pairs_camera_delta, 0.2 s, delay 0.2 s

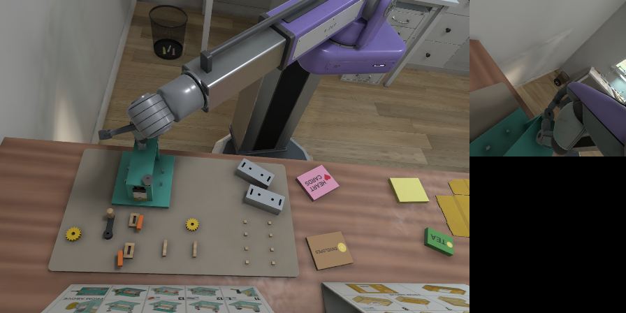R -238 -48 792, -18 56 81, -32 -81 49, 3, tips 17 30 104, 18 65 105, 7 32 70, -8 28 65, -17 31 56. Base. Camera 766, 18 -57 -81

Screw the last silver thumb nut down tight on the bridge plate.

position x=-1 y=-2 z=+1 rotation rx=+4.6 ry=-14.0 rz=-20.2 grip=+2 thumb thumb_x=+0 thumb_y=-2 thumb_z=+0 index index_x=-1 index_y=+3 index_z=+0 middle middle_x=+0 middle_y=+0 middle_z=+2 ring ring_x=+0 ring_y=+0 ring_z=-1 little little_x=+0 little_y=+0 little_z=+1 | base forward=+0 left=+0 turn_left=+0.0
